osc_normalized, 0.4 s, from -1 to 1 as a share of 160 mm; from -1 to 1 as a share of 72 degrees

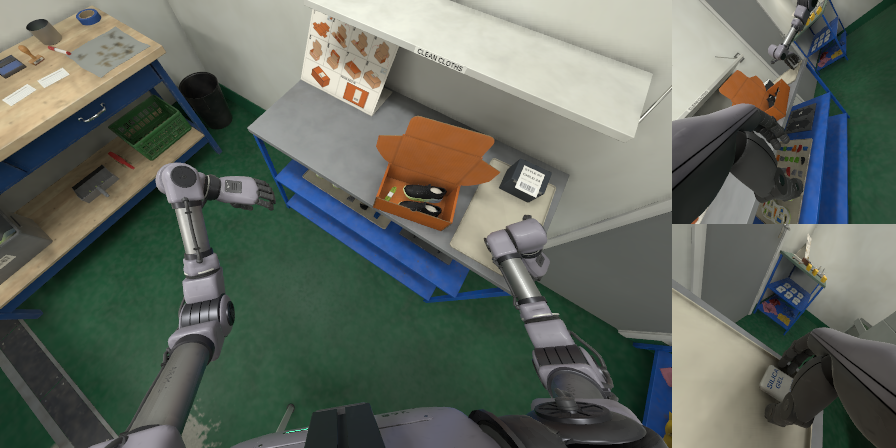R 282 -647 21, 2 -6 -100, -66 -75 4, 54, tips 15 12 124, 24 81 125, 5 80 125, -14 82 121, -35 81 110. L 544 182 167, 12 -18 -97, 10 98 -17, 52, tips 15 -13 125, 24 -80 126, 5 -80 126, -14 -80 122, -35 -80 109. Base. Head -8 69. Camera 216 -8 788, 36 -5 -93, -14 -99 0

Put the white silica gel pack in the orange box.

[0.000, 0.000, 0.000, 0.000, 0.000, 0.000, 0.11, 0.000, 0.041, 0.000, -0.001, -0.043, 0.002, 0.000, -0.053, 0.001, 0.001, -0.040, 0.000, 0.006, -0.020, 0.000, 0.000, 0.000, 0.000, 0.000, 0.000, 0.000, -0.09, 0.000, 0.000, 0.000, 0.000, 0.000, 0.000, 0.000, 0.000, 0.000, 0.000, 0.000, 0.000, 0.000, 0.000, 0.000, 0.000, 0.000, 0.000, 0.000, 0.000]
